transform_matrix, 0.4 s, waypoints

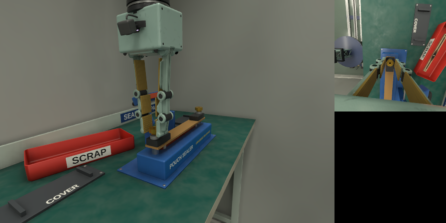R 651 92 131, 0 0 -100, 100 -8 0, 36. Camera 404 424 257, 52 -82 -23, -85 -53 -3
matrix: 0.082 0.997 0.000 0.651 0.997 -0.082 -0.001 0.092 -0.001 0.000 -1.000 0.131; gripper: 0.036

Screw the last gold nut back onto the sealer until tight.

matrix: -0.547 0.837 0.001 0.650 0.837 0.547 -0.001 0.092 -0.001 0.000 -1.000 0.131
